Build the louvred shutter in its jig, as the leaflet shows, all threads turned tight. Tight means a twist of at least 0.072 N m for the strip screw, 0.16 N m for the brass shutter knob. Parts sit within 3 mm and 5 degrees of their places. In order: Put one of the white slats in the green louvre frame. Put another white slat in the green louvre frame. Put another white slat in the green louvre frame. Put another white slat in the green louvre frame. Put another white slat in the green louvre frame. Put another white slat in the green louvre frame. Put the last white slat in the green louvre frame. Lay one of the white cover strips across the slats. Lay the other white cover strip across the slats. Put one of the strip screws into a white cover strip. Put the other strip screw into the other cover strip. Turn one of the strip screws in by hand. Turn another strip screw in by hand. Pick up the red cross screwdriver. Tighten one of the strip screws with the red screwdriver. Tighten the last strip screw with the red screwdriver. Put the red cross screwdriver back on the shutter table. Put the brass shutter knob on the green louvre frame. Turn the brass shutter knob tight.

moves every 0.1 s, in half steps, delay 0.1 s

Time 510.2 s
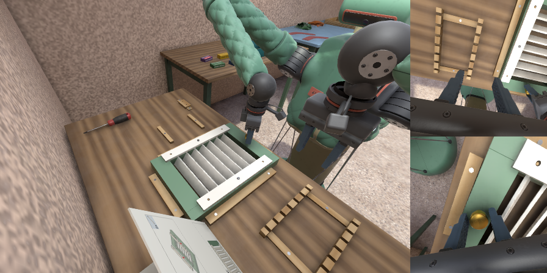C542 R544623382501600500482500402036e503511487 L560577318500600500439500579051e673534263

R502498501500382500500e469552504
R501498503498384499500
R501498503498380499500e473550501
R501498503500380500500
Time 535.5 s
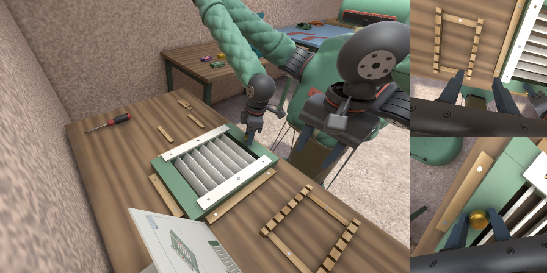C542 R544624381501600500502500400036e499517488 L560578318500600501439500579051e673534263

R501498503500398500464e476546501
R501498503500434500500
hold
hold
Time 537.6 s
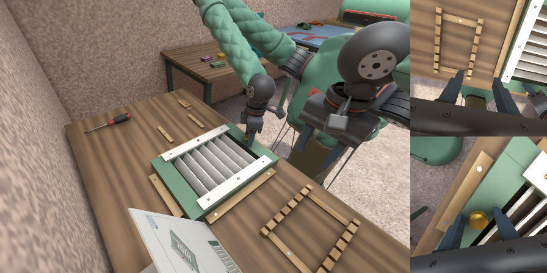C542 R544624381501600500492500400050e500516488 L560578318500600501439500579051e673534263

R496414509
R488412523
R473420538
R462434552e509498575
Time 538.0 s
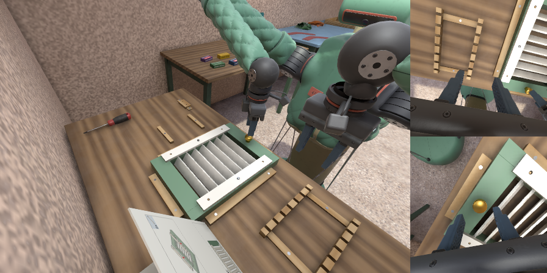C542 R543609383500600500492500400050e503511496 L560578318500600501439499579051e673534263

R456440560
R454440563
R465452551
hold
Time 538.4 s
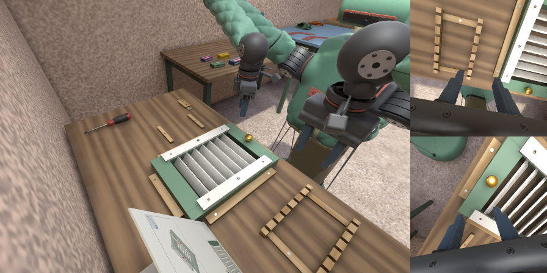C542 R533595396501600500492500400050e506512518 L560578318500600501439500579051e673534263

R497494505
hold
R502498501
hold
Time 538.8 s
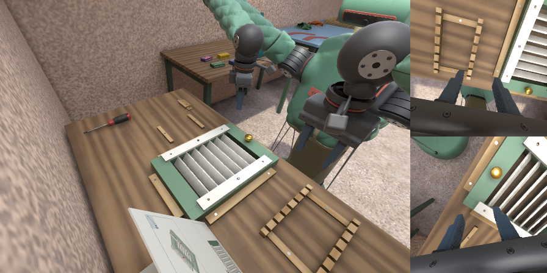C542 R532594397501600500492500400050e506512518 L560578318500600501439500579051e673534263

hold
hold
hold
hold
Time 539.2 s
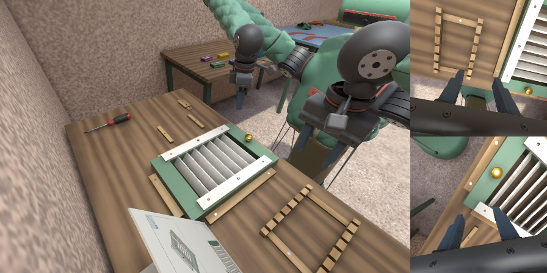C542 R532594398501600500492500400050e506512518 L560577318500600500439500579051e673534263

hold
hold
hold
hold
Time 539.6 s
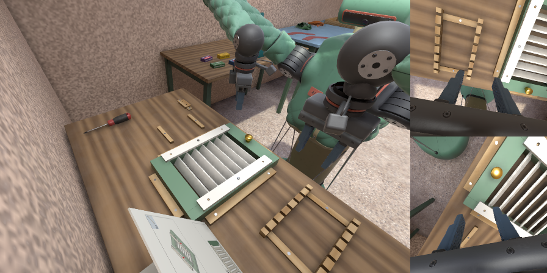C542 R532594397501600500492500400050e506512518 L560578318500600501439500579051e673534263

hold
hold
hold
hold
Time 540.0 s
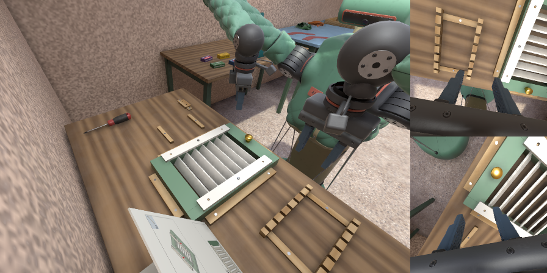C542 R532594397501600500492500400050e506512518 L560578318500600500439500579051e673534263

done
